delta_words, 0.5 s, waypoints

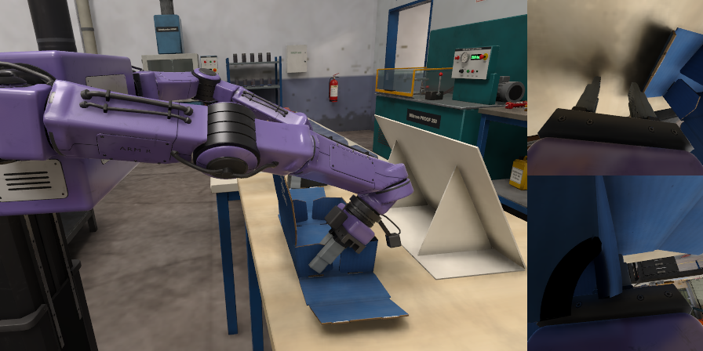R 93 380 585, -65 75 -9, 14 0 -99, 7. L 77 384 978, -12 94 -33, 10 -31 -94, 50. Base. Camera 413, -1 31 95, 100 4 0

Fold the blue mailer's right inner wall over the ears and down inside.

R left 1 down 3 away 2 cw 1 tipleft 1 close 3 L up 38 near 61 tipnear 4 cw 6 tipleft 16 open 1 B500500500
